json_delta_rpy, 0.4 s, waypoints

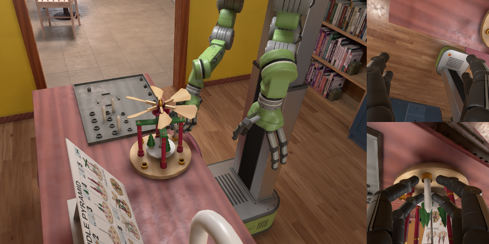R 416 107 75, 44 25 -86, -49 87 0, 28, tips 19 -22 146, 18 22 147, -18 14 148, -18 -14 148. L 334 498 278, 0 1 -100, 27 -96 -1, 126, tips 18 74 147, 18 -74 147, -18 -74 147, -18 74 147. Base. Camera 810 1034 879, -32 -72 -61, -93 38 4

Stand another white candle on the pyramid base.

{"right": {"position": {"x": -13.4, "y": -35.5, "z": 8.0}, "rotation": {"roll": -0.1, "pitch": 0.1, "yaw": -5.8}, "grip": 0.21, "thumb": {"thumb_x": 0.0, "thumb_y": 0.4, "thumb_z": 0.0}, "index": {"index_x": 0.0, "index_y": -0.5, "index_z": 0.0}, "middle": {"middle_x": 0.0, "middle_y": 6.6, "middle_z": -1.0}, "ring": {"ring_x": 0.0, "ring_y": -6.2, "ring_z": -1.1}}, "left": {"position": {"x": -0.3, "y": -0.1, "z": 0.1}}, "base": {"forward": 0.0, "left": 0.1, "turn_left": 0.0}}
